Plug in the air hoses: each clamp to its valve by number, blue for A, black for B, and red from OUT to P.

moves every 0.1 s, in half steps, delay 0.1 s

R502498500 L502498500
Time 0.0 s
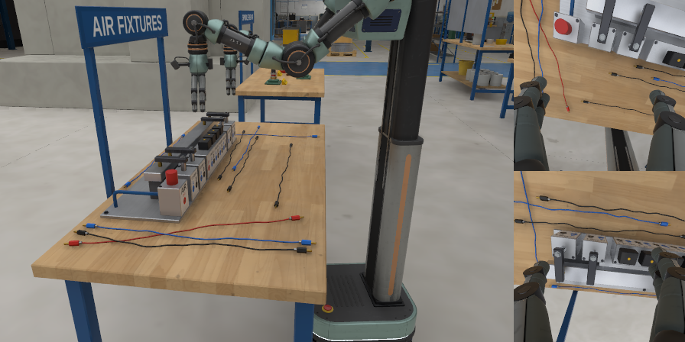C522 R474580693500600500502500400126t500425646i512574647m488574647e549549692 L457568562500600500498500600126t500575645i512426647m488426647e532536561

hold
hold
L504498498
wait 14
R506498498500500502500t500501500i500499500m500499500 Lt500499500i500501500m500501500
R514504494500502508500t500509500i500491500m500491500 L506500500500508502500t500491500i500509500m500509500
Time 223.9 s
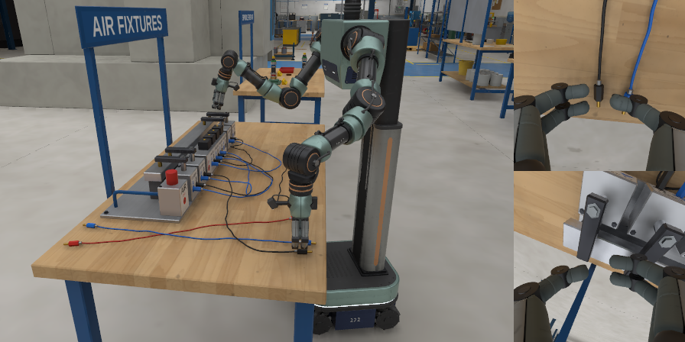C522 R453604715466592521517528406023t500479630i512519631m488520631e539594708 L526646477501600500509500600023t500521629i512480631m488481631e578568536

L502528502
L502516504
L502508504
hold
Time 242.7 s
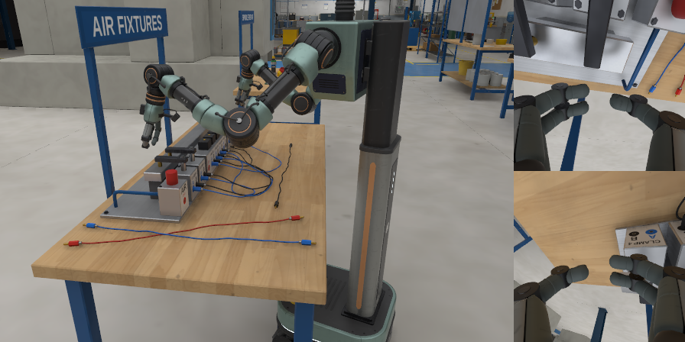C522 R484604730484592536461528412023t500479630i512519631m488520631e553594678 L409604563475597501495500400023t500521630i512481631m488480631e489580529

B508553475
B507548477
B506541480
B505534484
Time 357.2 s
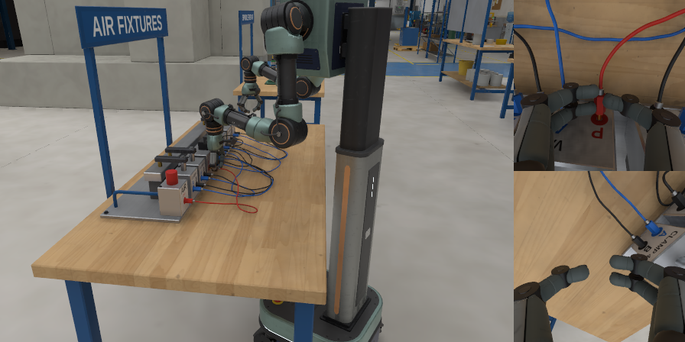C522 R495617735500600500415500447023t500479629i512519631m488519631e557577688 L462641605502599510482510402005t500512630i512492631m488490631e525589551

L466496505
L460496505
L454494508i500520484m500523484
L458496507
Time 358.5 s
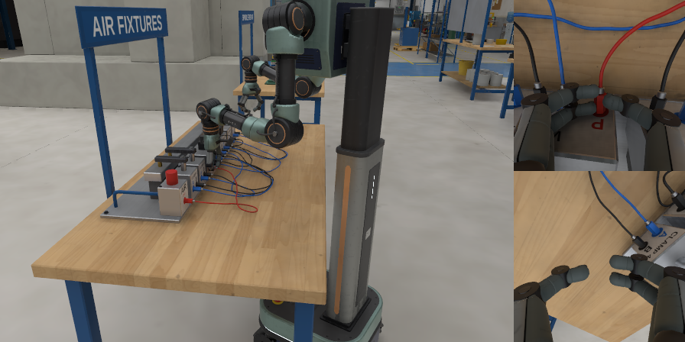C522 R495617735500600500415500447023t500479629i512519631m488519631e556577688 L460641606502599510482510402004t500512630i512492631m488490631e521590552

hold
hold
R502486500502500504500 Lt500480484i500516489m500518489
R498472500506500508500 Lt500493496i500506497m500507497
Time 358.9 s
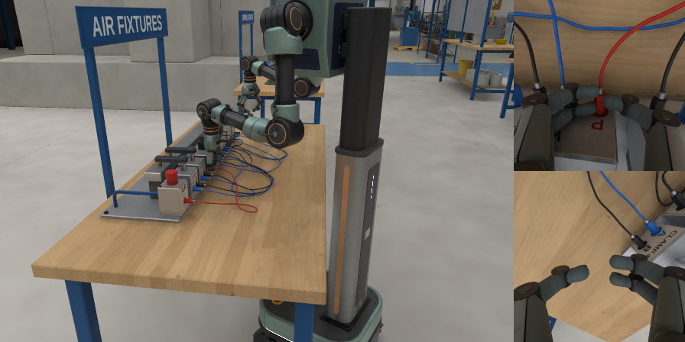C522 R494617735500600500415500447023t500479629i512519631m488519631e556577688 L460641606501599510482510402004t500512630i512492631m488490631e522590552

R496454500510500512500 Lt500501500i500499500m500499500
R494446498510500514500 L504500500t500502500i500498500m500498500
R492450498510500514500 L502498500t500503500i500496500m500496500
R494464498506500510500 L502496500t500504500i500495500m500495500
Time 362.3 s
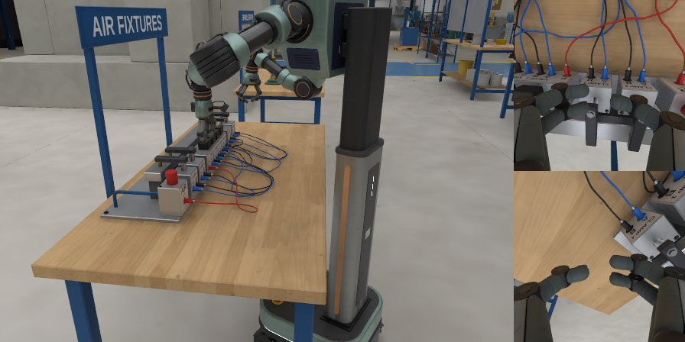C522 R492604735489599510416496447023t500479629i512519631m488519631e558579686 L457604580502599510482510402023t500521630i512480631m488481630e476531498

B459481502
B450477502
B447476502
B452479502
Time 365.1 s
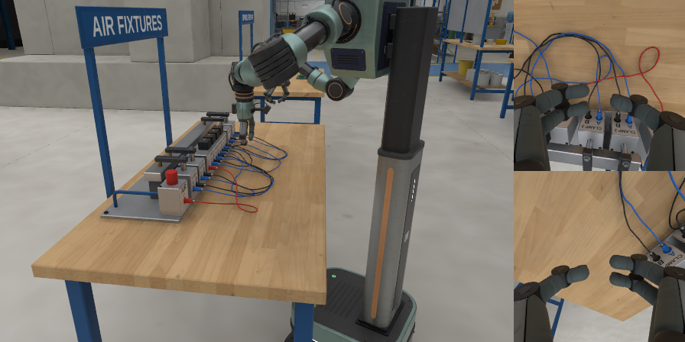C522 R525604727489599510416496446023t500479629i512519631m488519631e591579680 L491604572502599510483510402023t500521630i512480631m488481630e510531490

hold
hold
hold
hold
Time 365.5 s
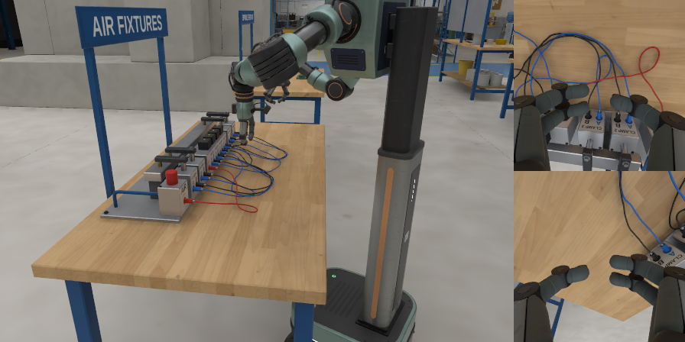C522 R525604727489599510416496446023t500479629i512519631m488519631e591579680 L491604572502599510483510402023t500521630i512480631m488481630e510531490

done
